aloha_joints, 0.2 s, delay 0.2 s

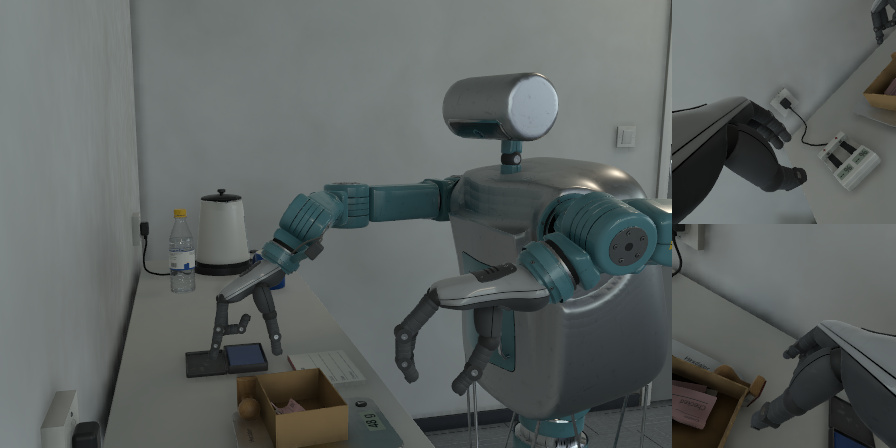R joints 104 -11 -87 57 56 -71 82, 630 146 102, 2 24 -97, 100 -8 0, 56, tips 15 -2 125, 16 94 127, 6 43 74. L joints 75 111 -58 109 114 -36 -16, 467 512 192, 33 -6 -94, -93 16 -34, 40, tips 15 -19 125, 21 -74 125, 4 -74 125. Torso joints 202. Camera 719 1109 454, -23 -96 -16, -97 24 0
[1.309, 1.946, -1.011, 1.906, 1.994, -0.634, -0.273, 0.42, 0.015, -0.019, 0.125, 0.021, -0.074, 0.125, 0.004, -0.074, 0.125, 1.815, -0.192, -1.525, 0.997, 0.982, -1.237, 1.432, 0.59, 0.015, -0.002, 0.125, 0.016, 0.094, 0.127, 0.006, 0.043, 0.074, 0.202]

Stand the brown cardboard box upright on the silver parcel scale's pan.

[1.309, 1.946, -1.011, 1.906, 1.993, -0.634, -0.272, 0.42, 0.015, -0.019, 0.125, 0.021, -0.075, 0.124, 0.004, -0.074, 0.125, 1.793, -0.198, -1.530, 0.983, 0.975, -1.204, 1.403, 0.51, 0.015, 0.003, 0.125, 0.016, 0.090, 0.125, 0.006, 0.043, 0.075, 0.202]
